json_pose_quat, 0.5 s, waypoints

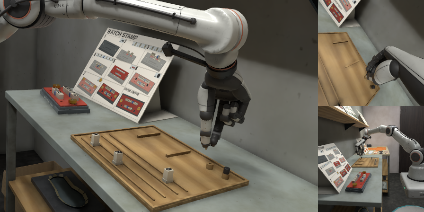R 631 -445 84, -6 -4 -100, 86 50 -7, 4, tips 21 54 176, 34 80 178, 9 80 178, -14 58 82, -31 58 74. Base. Camera 15 -1037 388, 58 76 -27, 81 -58 12
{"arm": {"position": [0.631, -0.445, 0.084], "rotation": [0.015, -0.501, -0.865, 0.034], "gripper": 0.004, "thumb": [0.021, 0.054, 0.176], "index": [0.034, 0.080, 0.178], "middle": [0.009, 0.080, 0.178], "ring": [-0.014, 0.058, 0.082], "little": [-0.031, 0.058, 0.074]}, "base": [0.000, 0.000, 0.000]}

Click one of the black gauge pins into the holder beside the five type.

{"arm": {"position": [0.606, -0.328, 0.104], "rotation": [0.016, -0.500, -0.865, 0.034], "gripper": 0.000, "thumb": [0.022, 0.062, 0.173], "index": [0.033, 0.076, 0.177], "middle": [0.009, 0.076, 0.176], "ring": [-0.014, 0.060, 0.080], "little": [-0.030, 0.059, 0.073]}}
